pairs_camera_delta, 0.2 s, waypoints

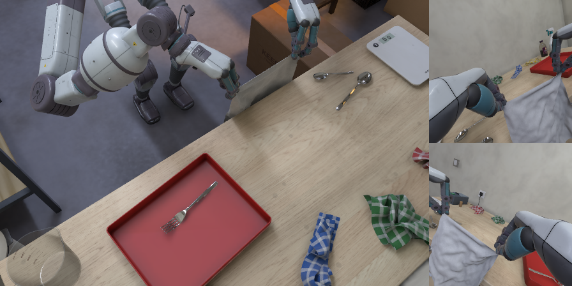R 44 -145 1007, 42 53 74, 68 35 -64, 0, tips 22 55 153, 31 64 155, 6 58 153. L 238 -264 1075, -3 82 57, -37 -54 75, 0, tips 19 -58 151, 32 -63 155, 5 -60 154. Base. Camera 1790, 0 -50 -87

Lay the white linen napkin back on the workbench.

R: position x=+0 y=+1 z=+1 rotation rx=+0.1 ry=+0.1 rz=-0.2 thumb thumb_x=+4 thumb_y=+32 thumb_z=-16 index index_x=-3 index_y=-24 index_z=-11 middle middle_x=+1 middle_y=-9 middle_z=-5 | L: position x=+1 y=+1 z=+0 rotation rx=-0.6 ry=-0.2 rz=+0.6 thumb thumb_x=+7 thumb_y=-28 thumb_z=-14 index index_x=-4 index_y=+25 index_z=-12 middle middle_x=+2 middle_y=+11 middle_z=-6 | base forward=+113 left=-20 turn_left=+0.0
